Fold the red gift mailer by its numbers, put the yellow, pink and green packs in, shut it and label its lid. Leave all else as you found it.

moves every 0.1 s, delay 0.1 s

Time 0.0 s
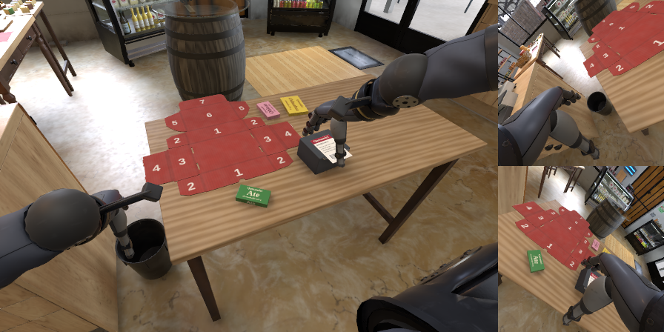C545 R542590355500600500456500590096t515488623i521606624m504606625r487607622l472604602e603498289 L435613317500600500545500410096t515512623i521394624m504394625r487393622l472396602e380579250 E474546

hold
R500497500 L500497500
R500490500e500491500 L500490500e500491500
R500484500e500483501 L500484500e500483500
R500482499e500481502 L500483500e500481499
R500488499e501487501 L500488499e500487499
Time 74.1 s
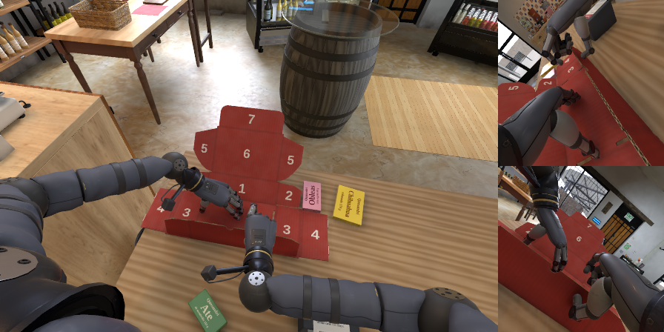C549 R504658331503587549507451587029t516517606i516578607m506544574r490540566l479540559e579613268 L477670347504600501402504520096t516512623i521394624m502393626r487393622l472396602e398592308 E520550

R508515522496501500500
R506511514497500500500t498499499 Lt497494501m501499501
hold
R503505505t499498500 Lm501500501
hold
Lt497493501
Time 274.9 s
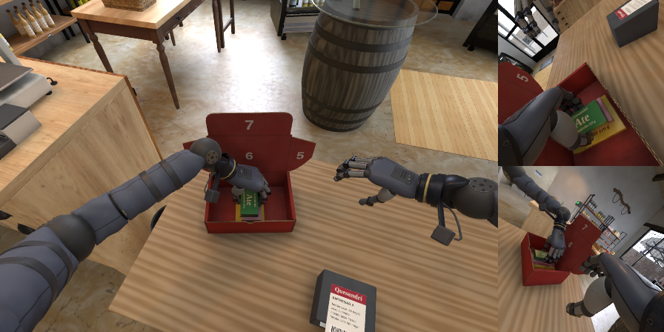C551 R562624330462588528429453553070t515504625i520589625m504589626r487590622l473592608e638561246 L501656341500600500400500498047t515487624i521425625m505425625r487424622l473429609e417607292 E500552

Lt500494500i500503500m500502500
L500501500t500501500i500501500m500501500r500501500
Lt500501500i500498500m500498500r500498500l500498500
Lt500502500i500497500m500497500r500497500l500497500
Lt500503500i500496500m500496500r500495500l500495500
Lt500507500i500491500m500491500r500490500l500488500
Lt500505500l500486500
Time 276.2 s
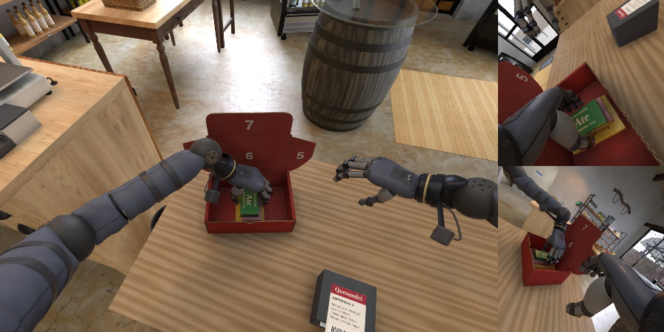C551 R562624330462588528429453553070t515504625i520589625m504589626r487590622l473592608e638561246 L501656341500600500400500498065t515493624i521414626m504414625r487413622l473411609e417607292 E500552

R500499501501501500500
R500498503501502501500
R501496506501503502500
R501495508501504503500
R502494510501505504500
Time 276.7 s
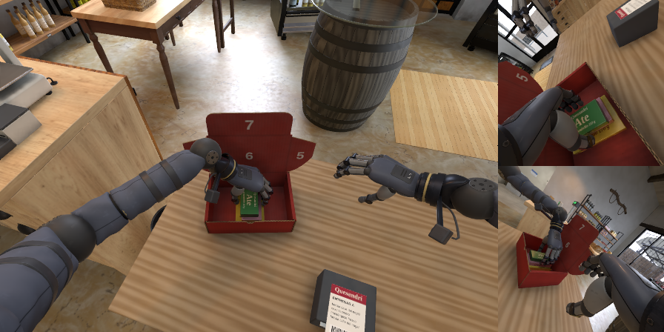C551 R562623333461587531433450555070t515504625i520589625m504589626r487590622l473592608e638562246 L501656341500600500400500498065t515493624i521414626m504414625r487413622l473411609e417607292 E500552

R503493512501506505500
R504492515501508505500
R506493517501509504500
R508494517501510504500e499504502
R509494517500511505500e499504502
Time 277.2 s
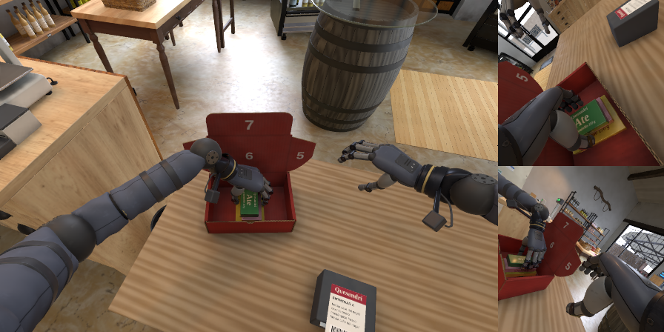C551 R565619341459583539447444564070t515504625i520589625m504589626r487590622l473592608e637564246 L501656341500600500400500498065t515493624i521414626m504414625r487413622l473411609e417607292 E500552

R511495518499512505500e499504502
R513498517497512504500
R514500516496513504500
R514502514495513505500
R514505512493512504500e499506501
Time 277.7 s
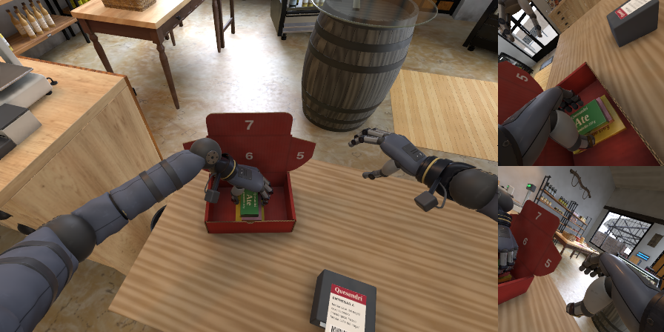C551 R572618350461582543468445577070t515504625i520589625m504589626r487590622l473592608e637567247 L501656341500600500400500498065t515493624i521414626m504414625r487413622l473411609e417607292 E500552

R514506510492510504500e499504502
R512509506490509504500e499506500
R509510503489508504500e499507499
R506511500488506505500e498508501
R504510498488505506500e498507501
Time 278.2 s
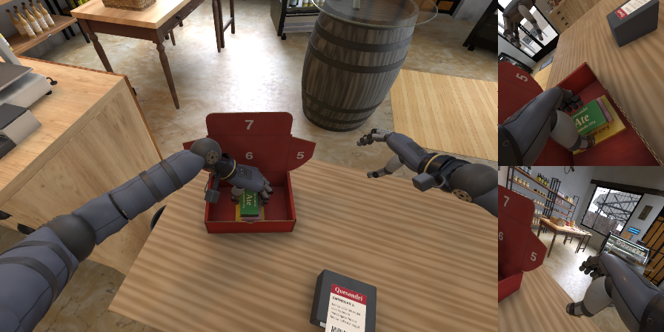C551 R578623353461586533485459590070t515504625i520589625m504589626r487590622l473592608e636570247 L501656341500600500400500498065t515493624i521414626m504414625r487413622l473411609e417607292 E500552

R500509495488503506500e498507500
R497508493488500507500e498507500
R495506492489499508500e499505500
R492503491490498509500e499505500
R490499491491497509500
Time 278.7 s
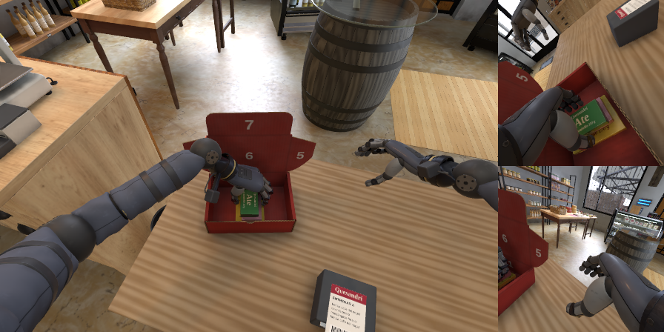C551 R575627348449585514490478597070t515504625i520589625m504589626r487590622l473592608e635573247 L501656341500600500400500498065t515493624i521414626m504414625r487413622l473411609e417607292 E500552

R489497491493496509500
R489495492494495510500
R489494492495495510500
R490493493496496509500
R491492494497496508500e499502500
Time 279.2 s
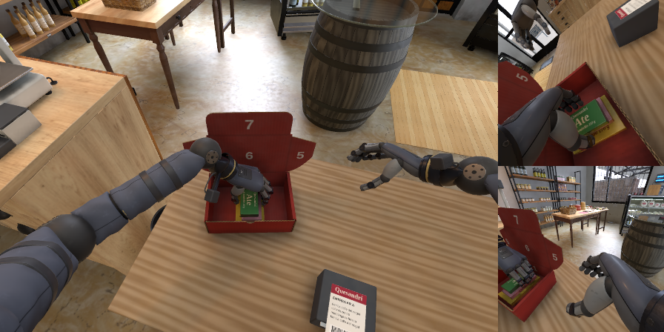C551 R569624343434575501485486598070t515504625i520589625m504589626r487590622l473592608e634576247 L501656341500600500400500498065t515493624i521414626m504414625r487413622l473411609e417607292 E500552

R492491495498496508500e499502500
R494492496499497507500e499502500
R495494497499498506500e500501500
R496495498500498504500
R498496498500499503500
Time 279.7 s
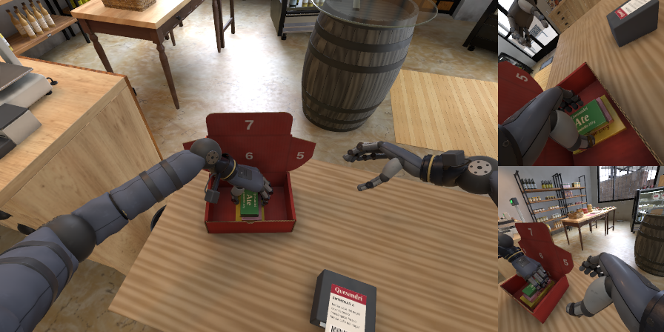C551 R565620341426567496481486597070t515504625i520589625m504589626r487590622l473592608e634577247 L501656341500600500400500498065t515493624i521414626m504414625r487413622l473411609e417607292 E500552

R499498499
hold
hold
hold
Rt500507500i501492500m500492500r500492500l500490501 L500478500
Rt500511500i501488500m500488500r500489500l500486501 L498457499
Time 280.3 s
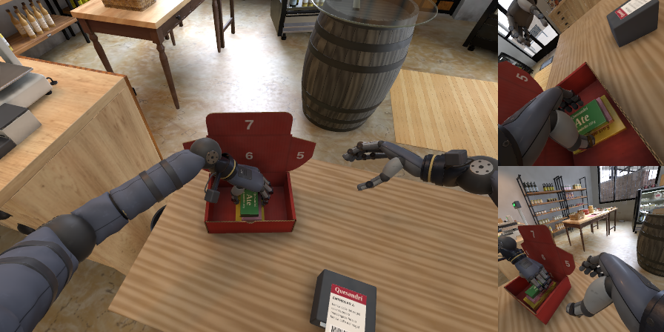C551 R565619341425566495482486597067t515505625i521587625m504588626r487588622l473589609e634577247 L501653341500600499400500498065t515493624i521414626m504414625r487413622l473411609e417606293 E500552

Rt500511500i500489500m500488500r500488500l500487500 L489454493501499500500
Rt500510500i500488500m500487500r500488500l500490500 L477464485500497500500
Rt500509500i500495500m500494500r500495500l500496500 L466477479499495500500
Rt500509500i500494500m500494500r500494500l500496500 L460488476499494499500
Rt500501499m500498499 L459492478498492498500
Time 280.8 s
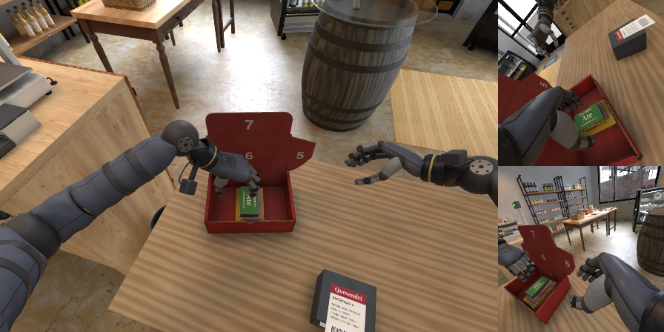C551 R565619341425566495482486597036t515521625i521572626m504572626r487573622l473574609e634577247 L487636333501600500400501492065t515493624i521414626m504414625r487413622l473411609e401601287 E500552

Rt500505499i500493499m500496499 L461492484496489496500
Rt500502500i500499500m500499500 L468493493494487494500
Rt500506499i500498499m500499500 L476493500493486492500
Rt500499500i500501500 L480494505493486491500
Rt500499500i500501500m500501500 L481495506493486491500
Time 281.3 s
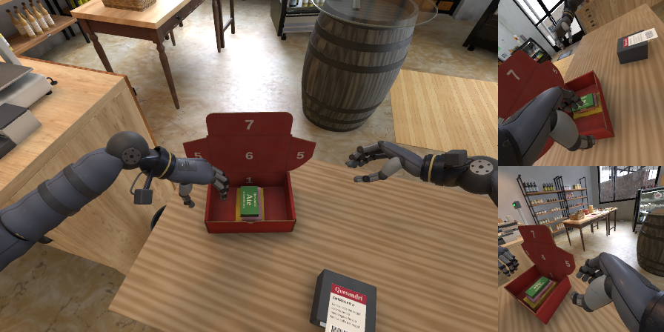C551 R565619341425566495482486597027t515526624i521568625m504569625r487570622l473572609e634577247 L472632329514599492406511468065t515493624i521414626m504414625r487413622l473411609e386598273 E500552

L482495506493485491500
L482494505493485491500
L481494505493486491500
L481495506493486491500
L482495506493485491500
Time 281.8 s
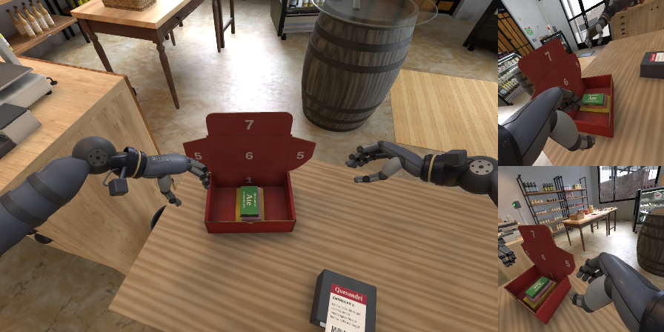C551 R565619341425566495482486597030t515524624i521569625m504570625r487570622l473572609e634577247 L462628332534593485421520441065t515493624i521414626m504414625r487413622l473411609e379595264 E500552

L482495505493485491500
L482495504493486491500
L482495504493486491500
L482494504493486492500
L482495505494486492500
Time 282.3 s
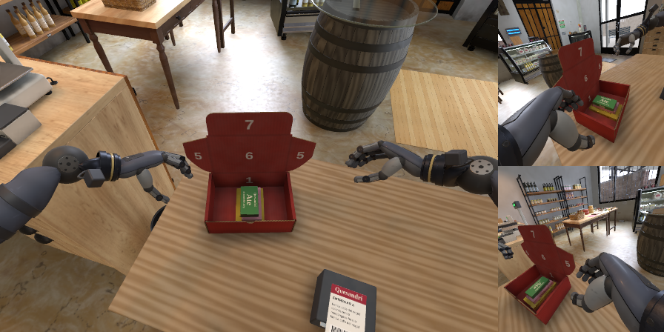C551 R565619341425566495482486597030t515524624i521569625m504570625r487570622l473572609e634577247 L453625335553584486444521420065t515493624i521414626m504414625r487413622l473411609e373591255 E500552

L482495505494486491500
R499500502 L482495504493485491500
R493499513497503502500 L483495505493485491500
R487497525494506504500 L484495507493486491500
R485497532493508505500 L485495512492486491500
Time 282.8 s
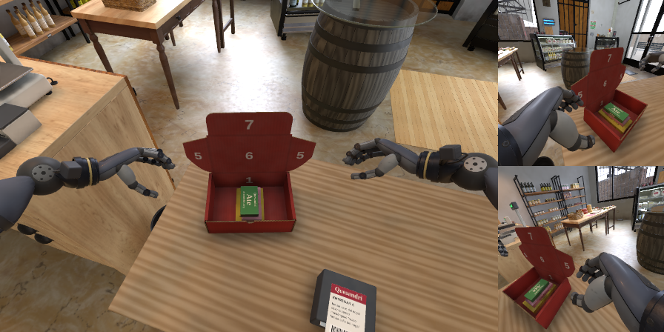C551 R562618347423564496486490599030t515524624i521569625m504570625r487570622l473572609e632580252 L444622338569572493472518406065t515493624i521414626m504414625r487413622l473411609e370587248 E500552

R485497533493508505500 L489494519492487491500
R485497532494508505500 L498494532491490491500e508509520
R486497530494508505500 L506494544491494492500e516517536
R491499519496505503500 L510494550491496493500
R497500507499502501500 L510494547492496494500
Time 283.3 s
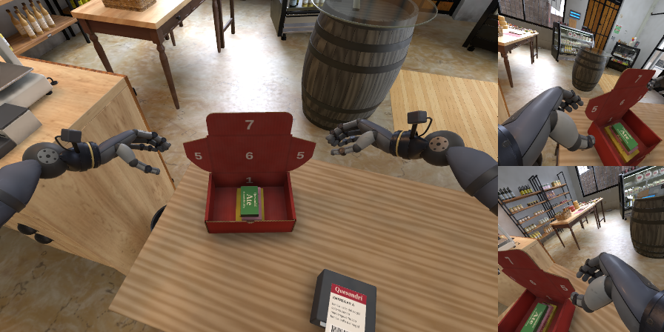C551 R555617362417556499499500600030t515524624i521569625m504570625r487570622l473572609e626586264 L444618357581558494490504401065t515493624i521414626m504414625r487413622l473411609e376592260 E500552

L507495528495497497500
hold
hold
L499500499
hold
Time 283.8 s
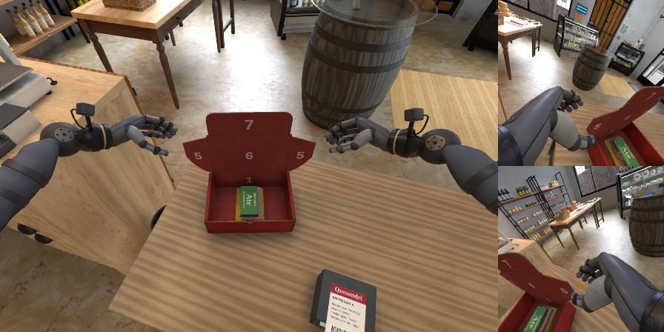C551 R555617362417556500500500600030t515524624i521569625m504570625r487570622l473572609e626586265 L446617364583556493492499400065t515493624i521414626m504414625r487413622l473411609e380594267 E500552

hold
hold
Rt500501500r500497500l500497500 Lt500491500i500507500m500508500r500508500l500508500
Rt500506500i500498500m500498500 Lt500488500i500511500m500512500r500512500l500512500
Rt500501500i500501500m501500500 Lt500488500i500511500m500512500r500512500l499511500
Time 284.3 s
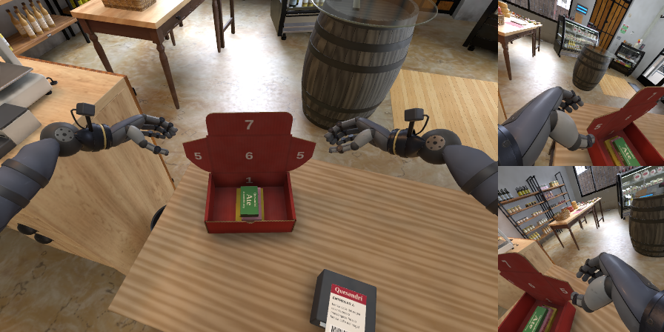C551 R555617362417556500500500600029t515525624i521569625m504570625r487568622l473570609e626586264 L446617364583556494492500400052t515486624i521420626m504420626r487420622l473419609e379594267 E500552

Rt500504500i500498500m500498500 Lt500490500i500512500m500512500r500512500l499511500
Rt500500501m500498500 Lt500490500i500506500m500505500r500506500l500504500
Rt500503500m500499500 Li500507500m500506500r500506500l500504500
Rt500499500m500498500 Lt500497500l500503500
Rm500499500 Li500503499m500502499
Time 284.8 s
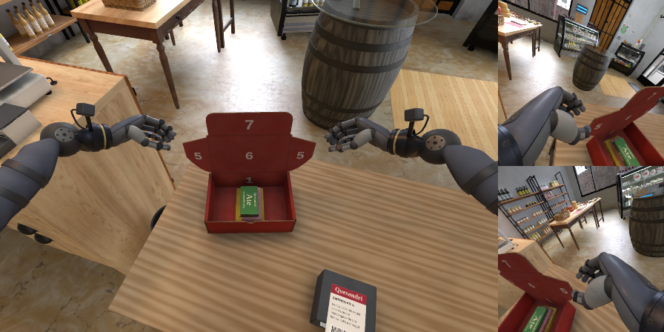C551 R555617362417556500500500600023t515529624i521567625m504567625r488567622l473569609e626586264 L446617364583556494492500400027t515474625i521432626m504432626r487432622l472429609e379594267 E500552

Lt500494499i500505499m500503499
Lt500499500i500501500m500501500
Li500499500
hold
Li500499500
hold
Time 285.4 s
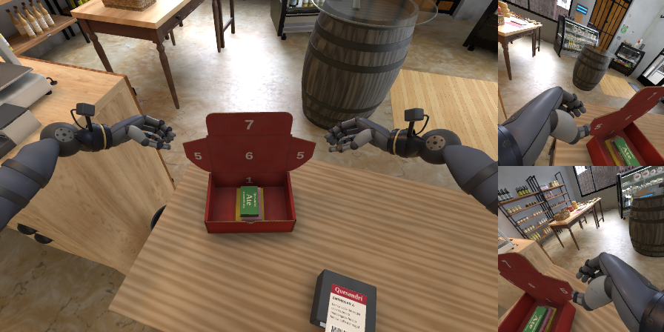C551 R555617362417556500500500600025t515527624i521567625m504567625r488567622l473569609e626586264 L446617364583556494492500400024t515473624i521434625m504434625r487433622l472431609e379594267 E500552

R494504501 L506504498500499500500
R483512503500498500500 L517512496500496500500
R477516504 L523516496500496500500
R479514502 L521514498
R483511501 L518511500
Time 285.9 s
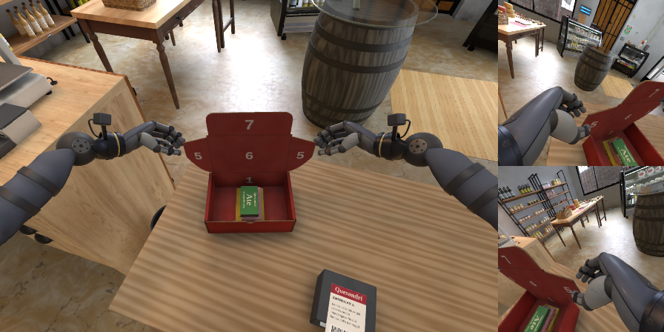C551 R547622363417556498498500600025t515527624i521567625m504567625r488567622l473569609e622590268 L454622363583556497497500400024t515473624i521434625m504434625r487433622l472431609e381597266 E500552

R483511499 L517511499
R487508499e496502505 L513508499
R493504499 L506504500
L501501500
hold
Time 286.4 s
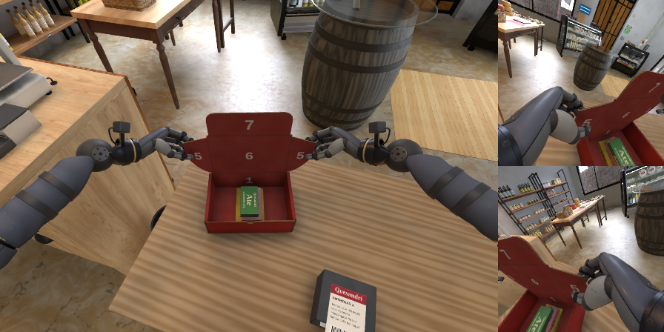C551 R541626363417556498498500600025t515527624i521567625m504567625r488567622l473569609e620592270 L459626363583556497497500400024t515473624i521434625m504434625r487433622l472431609e384599268 E500552

R501500500
hold
L500500500
Rt500505500i500496500m500495500r500494500l499495500 Lt500495500i500505500m500505500r500506500l500506500
hold
Rt500505500i500496500m500495500r500494500l500495500 Lt500495500i500505500m500505500r500506500l500506500
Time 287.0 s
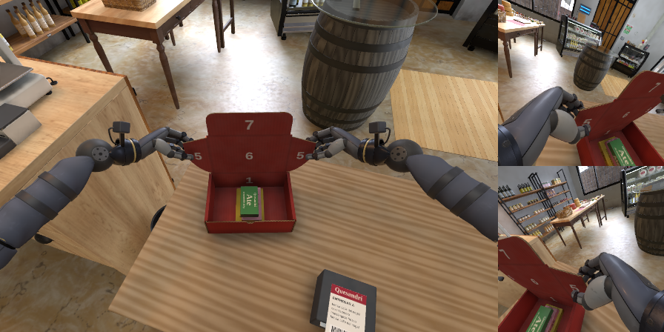C551 R541626363417556498498500600018t515530624i521564625m504563625r487563622l472566609e620592269 L459626363583556497497500400017t515469625i521437625m504437625r487437622l472435610e384599268 E500552

Rt500504500i500496500m500495500r500494500l500495500 Lt500495500i500505500m500505500r500506499l500506500
Rt500504500i500496500m500495500r500494500l500495500 Lt500495500i500505500m500505500r500506500l500506500
Rt500504500i500496500m500495500r500494500l500495500 Lt500495500i500505500m500505500r500506500l500506500
Rt500504500i500496500m500495500r500494499l500495500 Lt500495500i500505500m500505500r500505500l500506500
Rt500504500i500496500m500495500r500495499l500495500 Lt500495500i500505500m500505500r500505500l500505500
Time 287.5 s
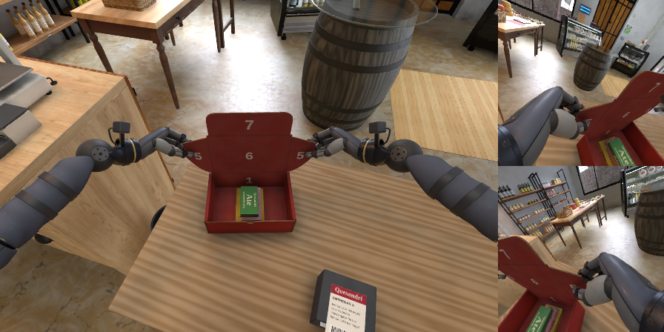C551 R541626363417556498498500600006t515536624i521558625m504556625r487554622l472558609e620592269 L459626363583556497497500400003t515463625i521444626m504444626r487445622l472444610e384599268 E500552

Rt500505500i500495500m500495500l500495500 Lt500495500i500506500m500505500
Rt500505500i500495500r500499500l500496500 Lt500496498i500502499m500501499r500505500l500504500
Rt500500499i500495500m500499500 Lt500491497i499503498r501502499
Rt500505498i500499499m500498498l500496500 Lt501486494i499505496m500502498r501503499
Rt501510496i499497498m500496498r500498499 Lt501485494r501503499
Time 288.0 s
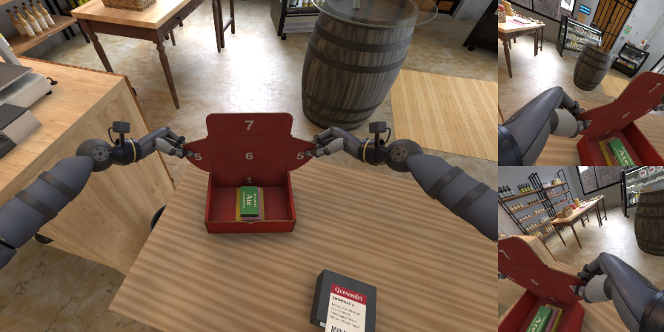C551 R541626363417556498498500600001t515537625i521553626m504553626r487552622l472552609e620592270 L459626363583556497497500400000t515462625i521448626m504447625r487449622l472449610e384599268 E500552

Rt501515495i499496497m500496498 Lt501484495i500507497m500504499r500502499l500502499
Lr500503499
Ri500494498m501495498 Lm501505499l500501500
Rt501512496 Li499508497
hold
hold
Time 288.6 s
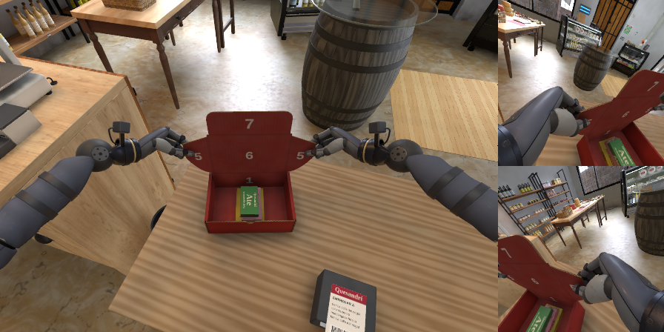C551 R541626363417556498498500600000t515540624i521554625m504553626r487552621l472550609e620592269 L459626363583556497497500400000t515461625i521447626m505448626r487449622l472451609e384599268 E500552

hold
R500500495500506500500 L501501495500493500500
R499501490499512500500 L501501490500487500500
R497500486499513500500e505504484 L503501485500486500500
R495500486500513500500 L504501486500486500500
R495500488500515501500 L505501487500485499500
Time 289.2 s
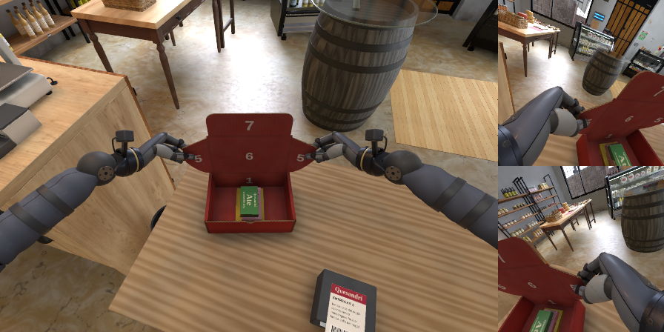C551 R541626359419557514516500599000t515540624i521554625m504553626r487552621l472550609e622593263 L460626359581556514516500401000t515461625i521447626m505448626r487449622l472451609e381600260 E500552

R493500489500516501500 L507501488499483499500
R490500488500517501500 L508500487499482499500
R489500487500518501500 L510501487500482500500
R489500488500518500500 L511501488500481500500
R488501490500518500500 L512501489500481500500
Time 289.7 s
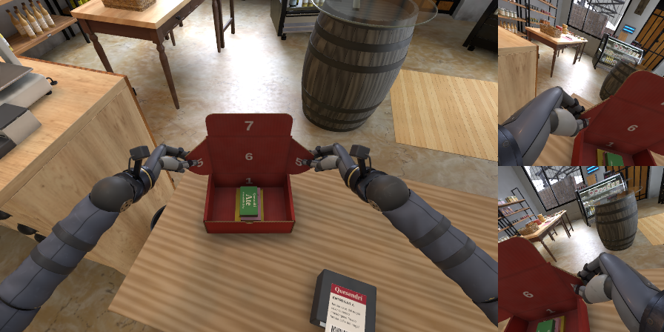C551 R538626353427557539547499588000t515540624i521554625m504553626r487551621l472550609e609613249 L463626353573556540548500412000t516460625i521446626m505448626r487451622l472451609e398619246 E500552

R487501491500518501500e456533484 L513501490500482499500
R486501492500518501500 L514501491500482499500t501486495m500504498r500502499
R485501493500517500500 L515501493500482500500e555520487
R484501494499517500500 L517501493499482500500e548514493
R484501495499518501500 L518501494499482499500e541509498
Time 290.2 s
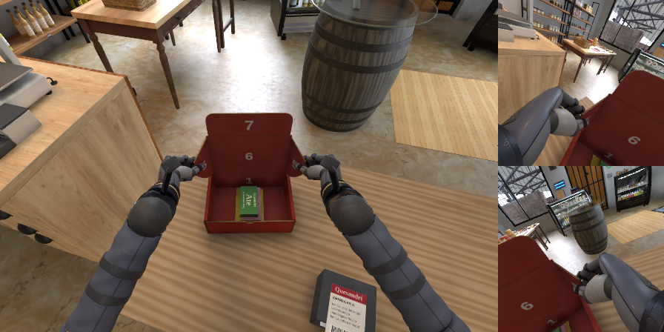C551 R533626350444556561573499568000t516540624i521555626m504552626r487551621l472550609e584628242 L468626349554556562575500434000t517460625i521444626m504448626r487452621l472451609e425631237 E500552

R484501496499517501500e455513500 L518502496499483499500e536506503
R483502498500517500500e466507508 L518502498500483500500e533504508
R483502498500516500500e470505510 L519502499500484500500t499487495m500506497e528502510
R484505496501513501500t499512496e472504503 L518505496502486499500e520501507
R489511488504507501500e489502486 L512512488509493499500e500500487
